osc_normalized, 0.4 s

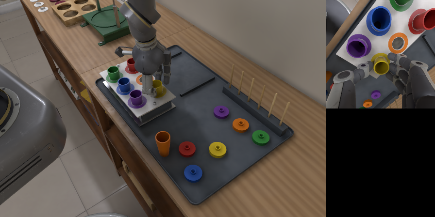R 530 64 93, 14 5 -99, 90 41 15, 41, tips 0 -31 176, 30 27 178, 0 33 179, -30 27 177. Camera 50 -412 690, 50 47 -73, 63 -77 -6

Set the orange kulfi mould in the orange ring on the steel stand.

[0.000, 0.000, 0.000, 0.000, 0.000, 0.000, 0.34, 0.000, -0.022, 0.000, 0.000, 0.036, 0.000, 0.000, 0.006, -0.006, 0.000, 0.028, 0.007]
